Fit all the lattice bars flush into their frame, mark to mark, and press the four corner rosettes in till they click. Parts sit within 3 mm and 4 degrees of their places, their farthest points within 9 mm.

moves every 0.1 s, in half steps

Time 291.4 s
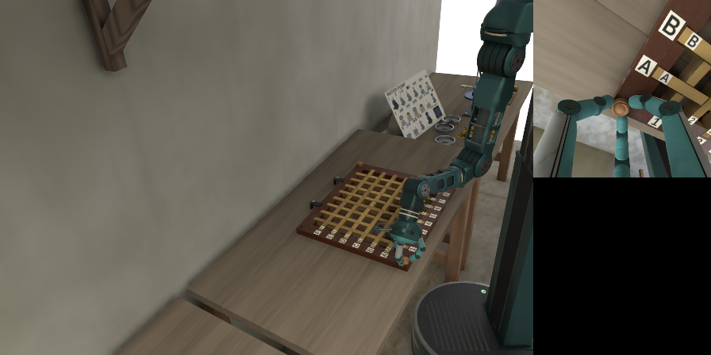C532 R583762520500600499560501580028t500477651i518510651m480511651e651705568

Rt500501500
R500498500t500500501i503502501m499501501
R500494500i500500501m500500501
R502486498t500505501i498499501m505497501
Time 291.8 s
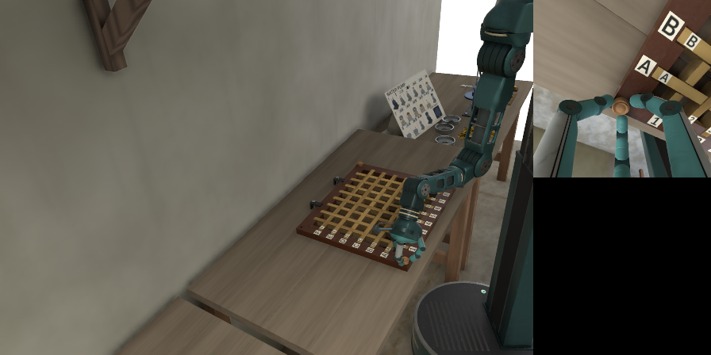C532 R583761520500600499560501580029t500477652i519511652m480512652e651705568

R505480497502500500500t500504500m503498500
R504484499t500504500i496498500m504498500
R500492498t500502500i498499500
R500504500500500498500t500508497i490494495m511494495
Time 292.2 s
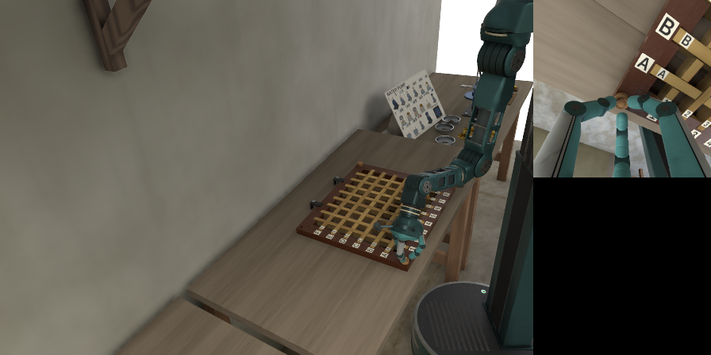C532 R584758520499600500560501580020t500482652i516509652m484509652e651705568

R500514500t500501500i498499500m501499500
R500520500t500504499i494497498m505497498
R500520500t500508497i490494495m510494495
R500520500t500503499i495497498m505497498
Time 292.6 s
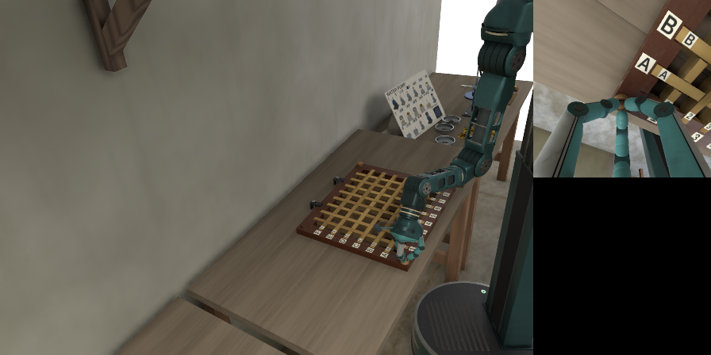C532 R584760520500600500560501580010t500486651i511507650m488507650e651705568

Rt500501500i497498499m503498499
hold
hold
R500508500
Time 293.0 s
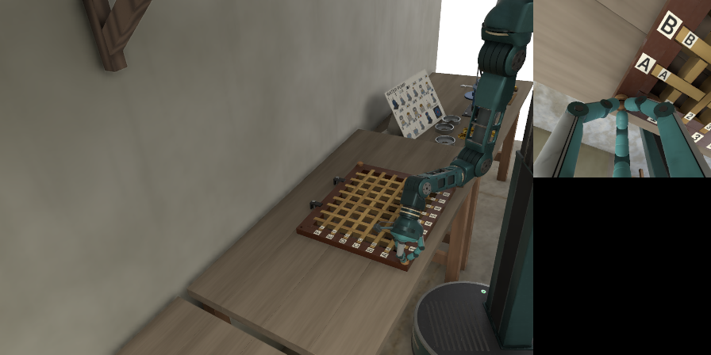C532 R584760520499600499560501580010t500486651i511507650m488507650e651705568

R500496500
R499480506500502498500t500497500i501500500m499500500
R498468516500506500500t500491501i508504501m492504501
R497468544500516500500t500486501i513508502m487507502
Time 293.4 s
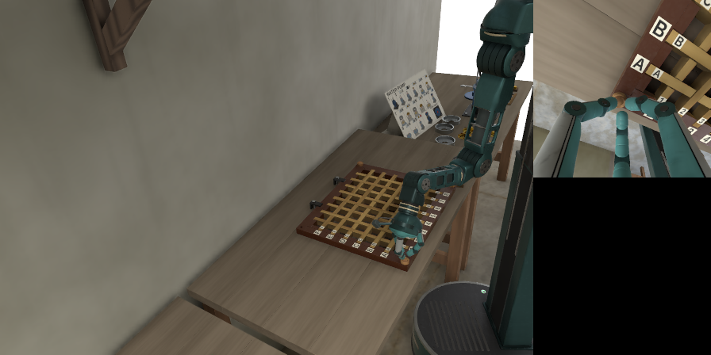C532 R583756522500600500562500578019t500481651i515508651m485509651e651706569

R495476572500526500500t500489501i512507502m489507502
R491486598500536500500
R489496616500542500500
R495500627502546500500
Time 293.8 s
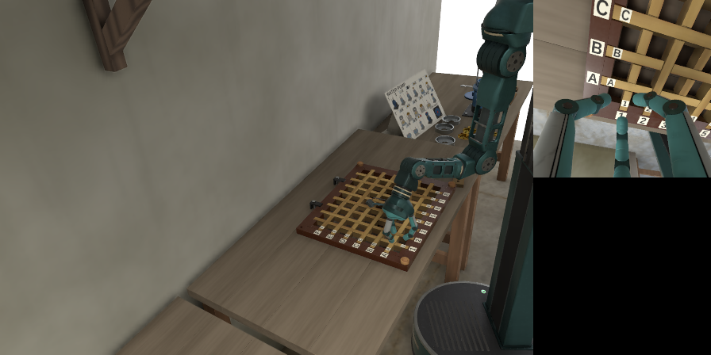C532 R582753540500600499578500563038t500472652i524514653m477513652e657706573

R503500630502548500500
R513500629502546500500
R521502631502546500500
R527502629502544500500
